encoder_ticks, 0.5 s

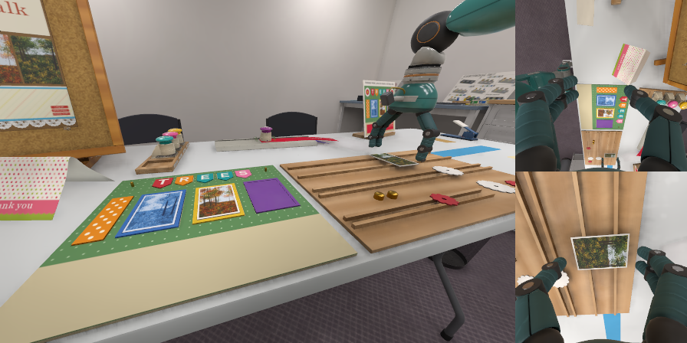R joints 93 94 -77 88 100 -75 15, 511 -474 806, 0 1 -100, 100 1 0, 103, tips 0 -60 146, 12 59 147, -12 59 147. L joints 154 97 -99 118 -60 100 52, 399 294 1045, 1 0 -100, 100 0 1, 67, tips 0 43 146, 12 -41 146, -12 -41 146. Torso joints 373. Base. Head -14 24. Camera 183 -23 929, 89 -23 -41, -25 -97 0
3109,3118,1167,3054,3190,1194,2223,103,0,-60,146,12,59,147,-12,59,147,3801,3151,926,3388,1363,3183,2637,67,0,43,146,12,-41,146,-12,-41,146,373,0,0,2048,1885,2321

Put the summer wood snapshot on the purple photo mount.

3101,3114,1166,3053,3184,1205,2227,103,0,-61,146,12,60,147,-12,60,147,3801,3151,926,3388,1363,3183,2638,68,0,43,146,12,-42,146,-12,-42,146,373,0,0,2048,1886,2321
